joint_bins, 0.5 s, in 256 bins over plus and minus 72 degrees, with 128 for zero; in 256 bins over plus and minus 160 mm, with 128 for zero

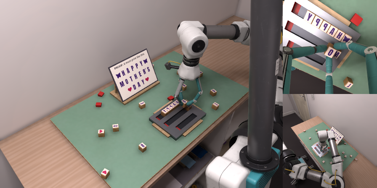R joints 137 60 -99 121 -69 97 -29, 439 -199 71, 1 0 -100, 1 -100 0, 19, tips 0 -13 198, 16 7 199, -16 7 199. Torso joints 153. Base. Camera 17 447 780, 54 -52 -66, -69 -72 0

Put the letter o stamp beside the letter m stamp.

128 128 128 128 128 128 128 6 128 128 128 128 128 128 128 128 128 128 128 128 128
